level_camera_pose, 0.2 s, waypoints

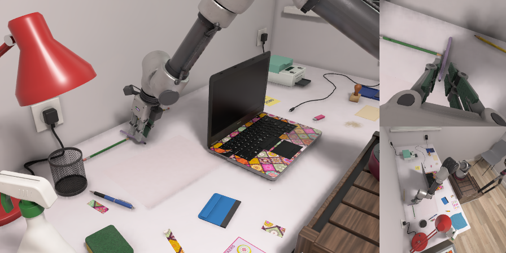R -155 521 914, -30 91 27, 66 0 75, 21. Camera 1315, 0 48 88, 100 -1 0
R461630479470591527566500575021

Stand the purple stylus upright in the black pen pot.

R460631479469591527565500576021
